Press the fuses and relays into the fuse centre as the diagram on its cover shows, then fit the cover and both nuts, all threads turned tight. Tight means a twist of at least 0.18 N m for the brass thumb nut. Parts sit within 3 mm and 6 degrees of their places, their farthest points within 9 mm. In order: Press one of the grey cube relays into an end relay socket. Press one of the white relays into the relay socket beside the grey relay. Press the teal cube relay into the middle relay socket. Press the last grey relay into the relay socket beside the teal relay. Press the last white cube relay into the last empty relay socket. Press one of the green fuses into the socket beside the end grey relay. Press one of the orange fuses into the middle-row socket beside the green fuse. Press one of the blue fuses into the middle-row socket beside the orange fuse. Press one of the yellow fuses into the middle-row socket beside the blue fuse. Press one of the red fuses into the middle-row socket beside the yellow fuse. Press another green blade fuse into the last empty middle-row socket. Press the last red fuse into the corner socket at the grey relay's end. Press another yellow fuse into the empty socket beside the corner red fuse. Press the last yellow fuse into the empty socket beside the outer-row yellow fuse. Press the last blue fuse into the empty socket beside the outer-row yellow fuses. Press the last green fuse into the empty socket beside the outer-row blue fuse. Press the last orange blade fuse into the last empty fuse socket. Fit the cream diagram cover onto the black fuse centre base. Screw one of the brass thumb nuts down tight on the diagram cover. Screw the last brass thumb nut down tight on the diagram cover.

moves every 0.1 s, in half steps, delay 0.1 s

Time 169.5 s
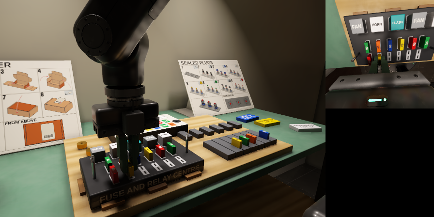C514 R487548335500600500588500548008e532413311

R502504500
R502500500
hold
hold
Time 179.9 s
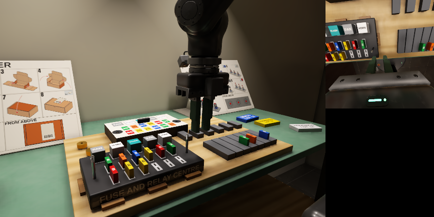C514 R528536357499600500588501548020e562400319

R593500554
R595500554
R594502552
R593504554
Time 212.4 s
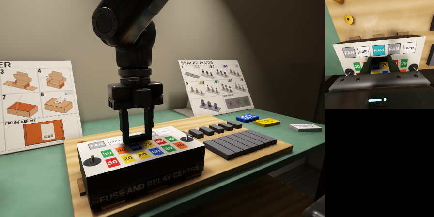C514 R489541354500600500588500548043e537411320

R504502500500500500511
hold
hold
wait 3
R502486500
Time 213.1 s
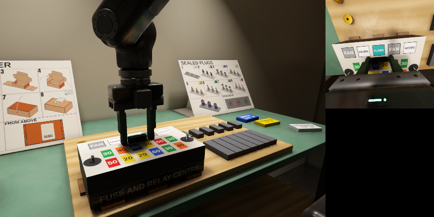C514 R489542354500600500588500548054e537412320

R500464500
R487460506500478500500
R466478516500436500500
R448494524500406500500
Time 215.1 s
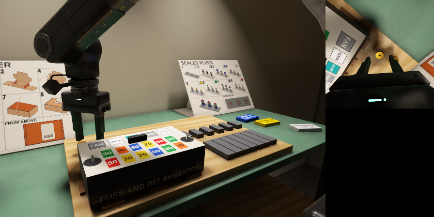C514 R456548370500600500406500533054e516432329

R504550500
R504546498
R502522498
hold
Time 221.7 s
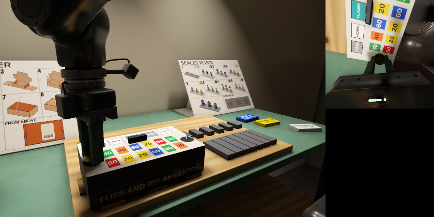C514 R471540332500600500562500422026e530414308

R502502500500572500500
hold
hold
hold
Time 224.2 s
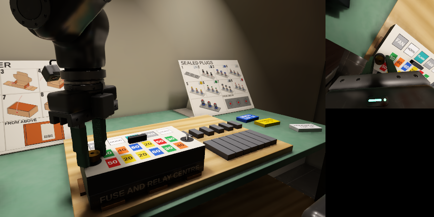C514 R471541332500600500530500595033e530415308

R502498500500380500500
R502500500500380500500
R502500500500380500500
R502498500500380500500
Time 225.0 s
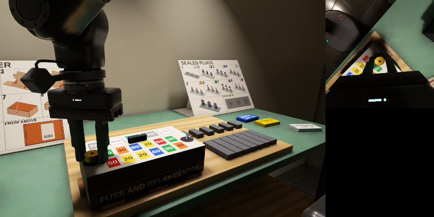C514 R471541332500600500400500508033e530415308

R502498500500380500500
R502498500500380500500
R502500500498382500500
R502500500498408500500
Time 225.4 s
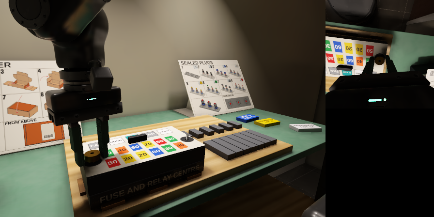C514 R471541332500600500432501427033e530415308

R502498500500454500500
hold
hold
hold
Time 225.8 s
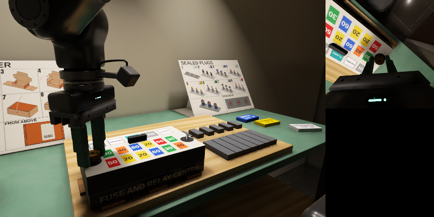C514 R471541332500600500468500405033e530415308

hold
R502500500500500502467
hold
R502498500500500500500
hold
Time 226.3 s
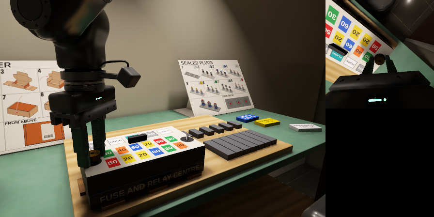C514 R471541332500600500468500405032e530415308

hold
hold
R502498500500508500500
R502498500500550500500
R502498500500594500500
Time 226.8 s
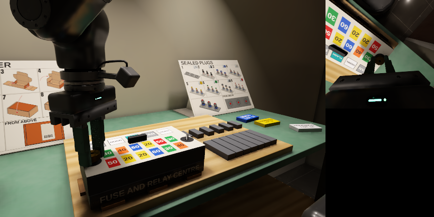C514 R471541332500600500461500408026e530415308

R502498500500616500500
R502498500500620500500
R502498500500620500500
R502498500500620500500
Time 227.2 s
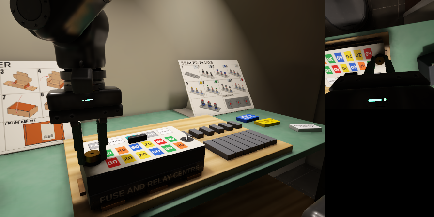C514 R471541332500600500405500469026e530415308

R502498500500620500500
R502498500500620500500
R502498500500620500500
R500498500500620500500
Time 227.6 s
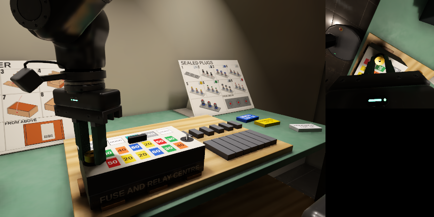C514 R471541332500600500416500554026e530415308

R500496500500620500500
R502496500500620500500
R502496500500620500500
R502496500500620500500
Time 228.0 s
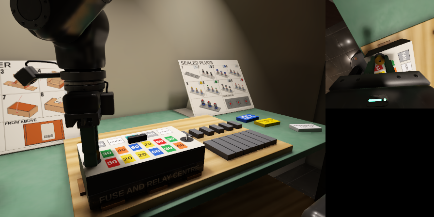C514 R471541332500600500490500600026e530415308

R502496500500620500500
R502496500500620500500
R502496500500620500500
R502496500500620500500
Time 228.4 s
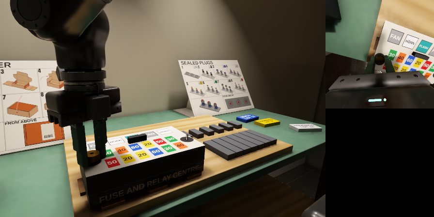C514 R471541332500600500572500570026e530415308

R502496500500620500500
R502496500500620500500
R502496500500620500500
R502496500500620500500
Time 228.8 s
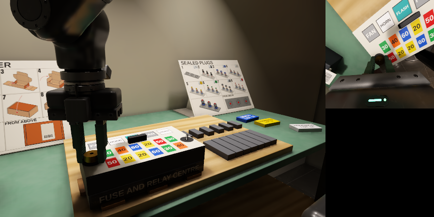C514 R471541332500600500599500488026e530415308

R504496500500620500500
R504496500500620500500
R504496500500620500500
R502496500500612500500
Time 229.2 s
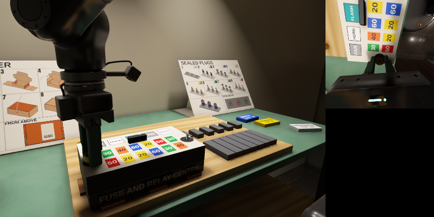C514 R471541332500600500552500415026e530415308

R502496500500572500500
hold
hold
R502496500500500500500
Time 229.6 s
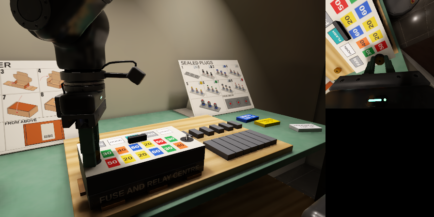C514 R471541332500600500512500401026e530415308

R502496500500500500510
R502496500500500500507
hold
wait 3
R504498500500492500500
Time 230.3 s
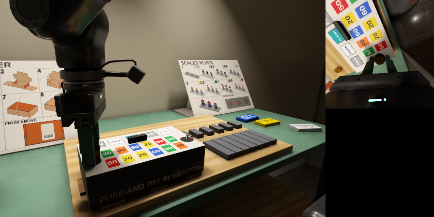C514 R471541332500600500512500401033e530415308

R504498500500450500500
R502500500500406500500
R502500500500384500500
R502498500500380500500
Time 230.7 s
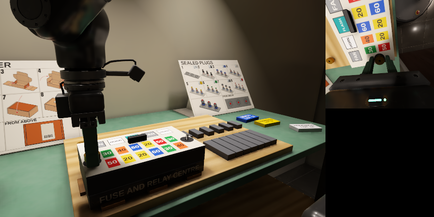C514 R471541332500600500546500411033e530415308

R502498500500380500500
R502498500500380500500
R502498500500380500500
R502498500500380500500
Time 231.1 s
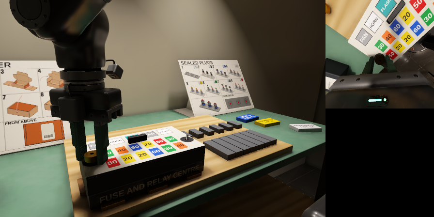C514 R471541332500600500598500481033e530415308

R502498500500380500500
R502500500500380500500
R504500502500380500500
R504498502500380500500
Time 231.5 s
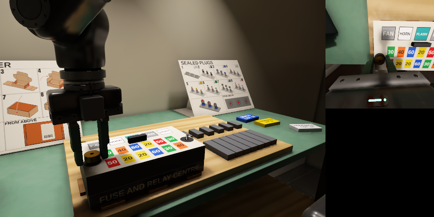C514 R471541332500600500576500565033e530415308

R502498500500380500500
R502498500500380500500
R502498500500380500500
R502498500500380500500
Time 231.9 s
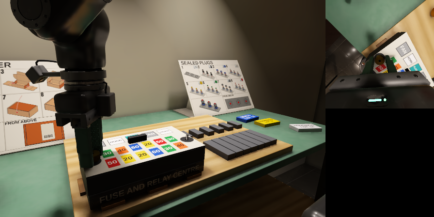C514 R471541332500600500497500600033e530415308

R502498500500380500500
R502498500500380500500
R502498500500382500500
R502500500500382500500
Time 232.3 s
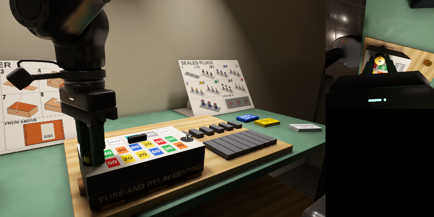C514 R471541332500600500420501560033e530415308

R502500500500380502500
R502498500500380502500
R502498500500380500500
R502498500500380500500
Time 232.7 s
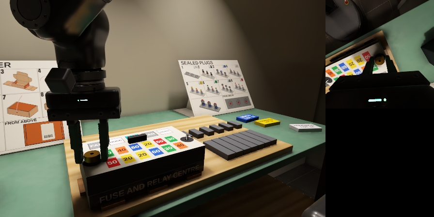C514 R471541332500600500403500475033e530415308

R502498500500380500500
R504498500500388500500
R502498500500430500500
R502498500500474500500
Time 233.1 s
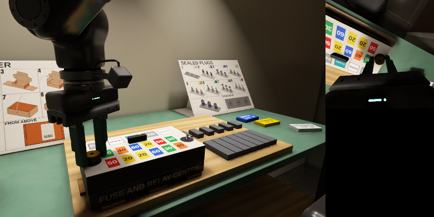C514 R471541332500600500457500410033e530415308

hold
hold
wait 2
R502500502
hold
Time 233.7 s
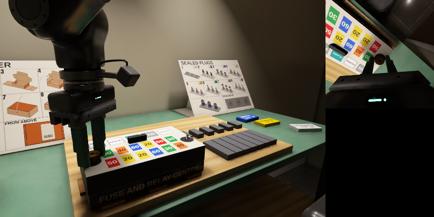C514 R471541332501600500468500405033e530415308

hold
hold
R502498500500500502467
hold
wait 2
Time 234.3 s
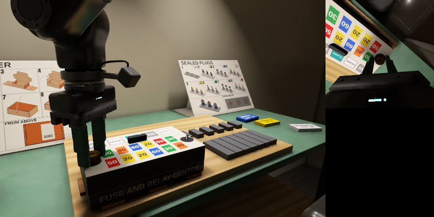C514 R471541332500600500468500405033e530415308

hold
hold
R502498500500528500500
R502498500500574500500
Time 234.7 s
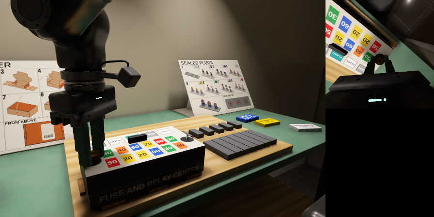C514 R471541332500600500465500406027e530415308

R502498500500608500500
R502498500500618500500
R502498500500620500500
R502498500500620500500
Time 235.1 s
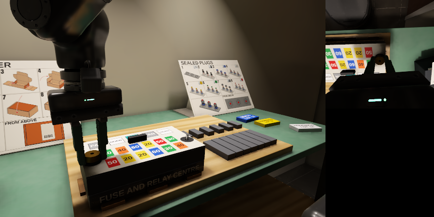C514 R471541332500600500409500458027e530415308

R502498500500620500500
R502498500500620500500
R502498500500620500500
R502498500500620500500
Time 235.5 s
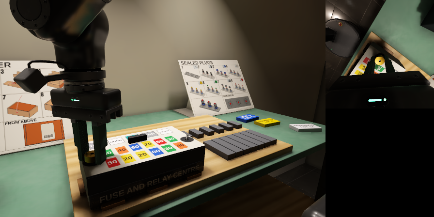C514 R471541332500600500411500545027e530415308

R504498500500620500500
R504498500500620500500
R504498500500620500500
R504498500500620500500
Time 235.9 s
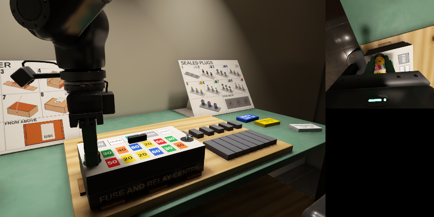C514 R471541332500600500479500598027e530415308

R502498500500620500500
R502498500500620500500
R502498500500620500500
R502498500500620500500
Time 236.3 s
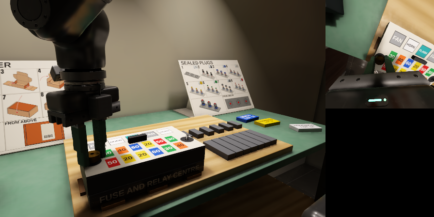C514 R471541332500600500563500577027e530415308

R502498500500620500500
R502498500500620500500
R502498500500620500500
R502496500500620500500
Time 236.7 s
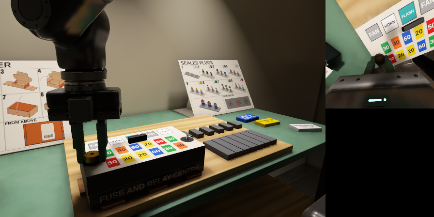C514 R471541332500600500600500499027e530415308

R502496500500620500500
R502496500500620500500
R502496500500620500500
R502496500500620500500
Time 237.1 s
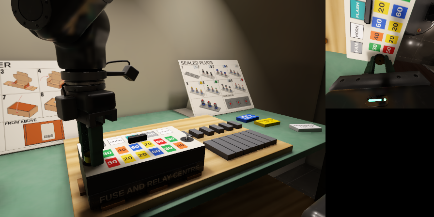C514 R471541332500600500562500421027e530415308

R502496500500594500500
R502496500500546500500
hold
hold
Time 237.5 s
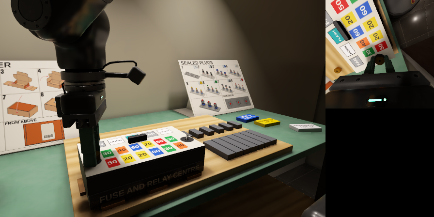C514 R471541332500600500512500401027e530415308

hold
hold
hold
R502494500
hold
hold
R502494500500500500510
R502494500500500500506
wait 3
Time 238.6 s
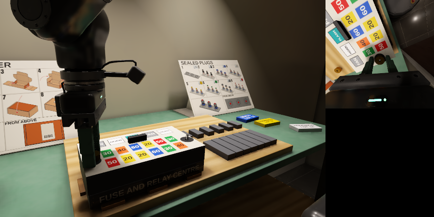C514 R471541332500600500512500401037e530414308

hold
R504500500500474500500
R504500500500426500500
R502498500500392500500
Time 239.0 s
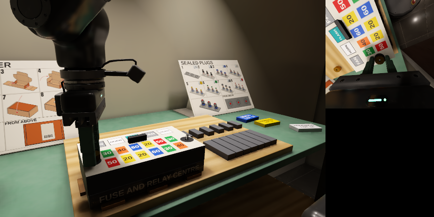C514 R471541332500600500520500402033e530414308

R502498500500382500500
R502498500500380500500
R502498500500380500500
R502498500500380500500
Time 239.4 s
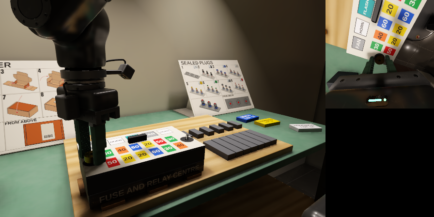C514 R471541332500600500586500450033e530414308

R502500500500380500500
R502500500500380500500
R502498500500380500500
R504498500500380500500
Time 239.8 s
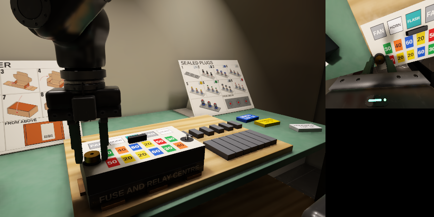C514 R471541332500600500593500536033e530415308

R504498500500380500500
R502498502500380500500
R502498502500380500500
R502498500500380500500
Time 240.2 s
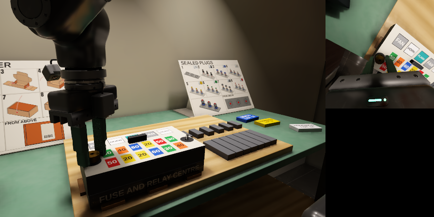C514 R471541332500600500530500595033e530414308

R502498500500380500500
R502498500500380500500
R502500500500380500500
R502500500500380502500
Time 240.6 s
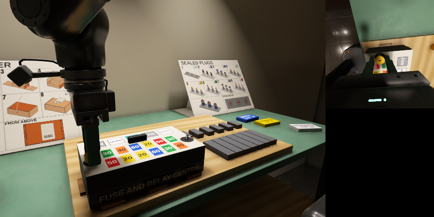C514 R471541332500600500444501583033e530415308

R502498500500382502500
R502498500500382500500
R502498500500380500500
R502498500500380500500
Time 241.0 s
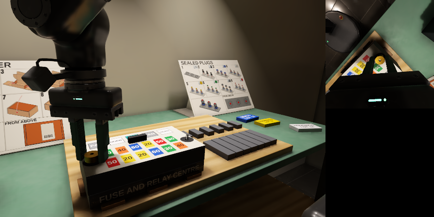C514 R471541332500600500400500509033e530415308

R502498500500380500500
R502498500500380500500
R502498500500380502500
R502498500500406502500
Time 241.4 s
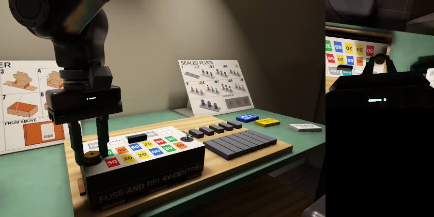C514 R471541332501600500431500427033e530415308

R504500500500454500500
R502500500
hold
hold
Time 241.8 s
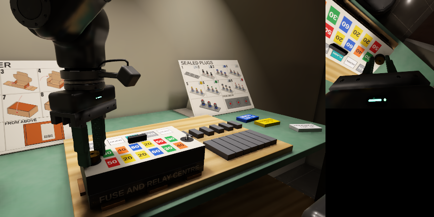C514 R471541332500600500468500405033e530415308

hold
hold
R504500500
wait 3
R502498500500500500467
hold
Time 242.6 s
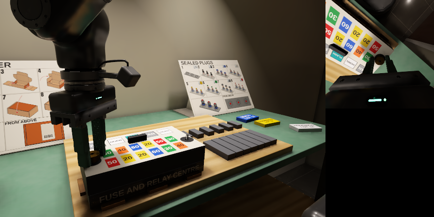C514 R471541332500600500467500406033e530415308

hold
hold
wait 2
R502500500500526500500
R502500500500574500500
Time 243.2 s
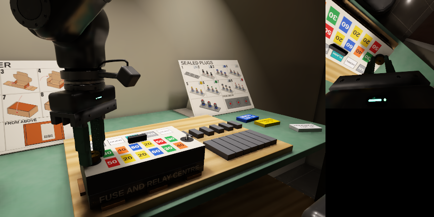C514 R471541332500600500467500405027e530415308

R502500500500608500500
R502500500500618500500
R502500502500620500500
R502498502500620500500
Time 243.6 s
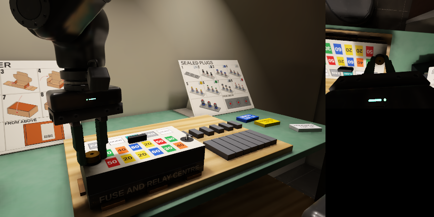C514 R471541332500600500415500448027e530415308

R502498502500620500500
R504498502500620500500
R504498502502620500500
R504498502502620500500
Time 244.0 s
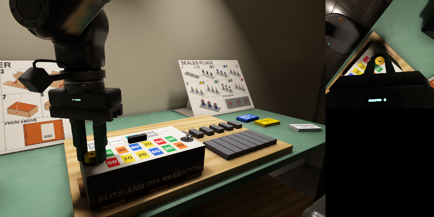C514 R471541332500600500406500534027e530415308

R504498502500620500500
R504498502500620500500
R504498500500620500500
R504498500500620500500
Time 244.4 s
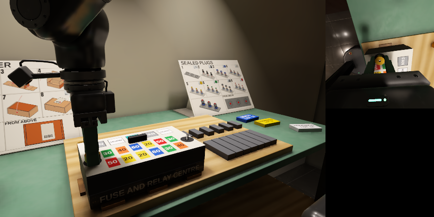C514 R471541332500600500468500595027e530415308

R504498500500620500500
R504498500500620500500
R504498500500620500500
R504498500500620500500
